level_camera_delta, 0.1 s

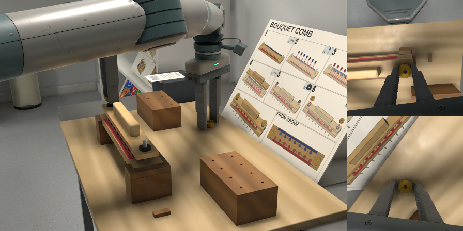R 76 407 1039, 0 100 0, -64 0 -77, 42. L -156 308 968, 0 100 0, -42 0 91, 27. Camera 441, -1 35 94, 100 3 0

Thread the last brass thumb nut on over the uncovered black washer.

R500500499500500500460 L500500500500500500473
